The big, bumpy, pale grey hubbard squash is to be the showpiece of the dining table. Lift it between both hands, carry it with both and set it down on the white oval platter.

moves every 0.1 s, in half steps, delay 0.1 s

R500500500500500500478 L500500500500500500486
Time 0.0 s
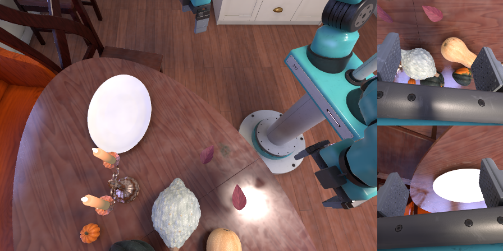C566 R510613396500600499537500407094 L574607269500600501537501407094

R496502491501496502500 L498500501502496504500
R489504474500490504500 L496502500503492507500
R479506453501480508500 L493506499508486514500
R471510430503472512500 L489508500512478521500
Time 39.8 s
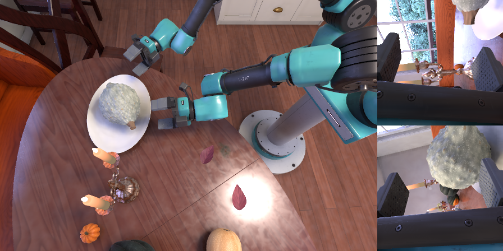C566 R454651381433516428509599513094 L481648326401512489513598483094

R503498503
hold
hold
L500500500
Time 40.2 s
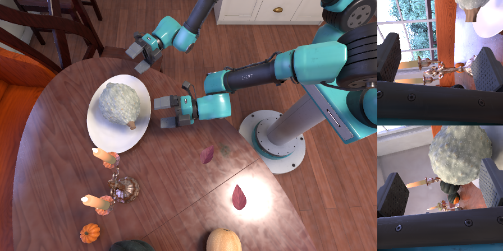C566 R455650382433516428509599513094 L482648327401512489513598483094

hold
hold
hold
hold
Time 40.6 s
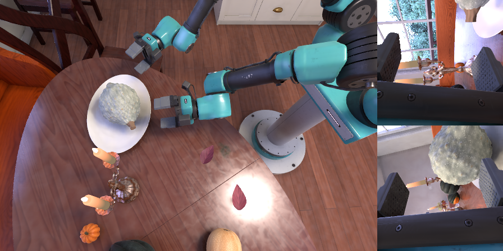C566 R455650382433516428509599513094 L482648327401512489513598483094

hold
hold
hold
hold
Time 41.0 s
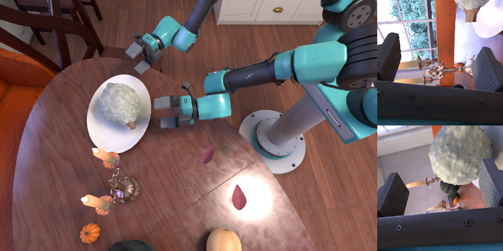C566 R455650382433516428509599513094 L482648327401512489513598483094

done
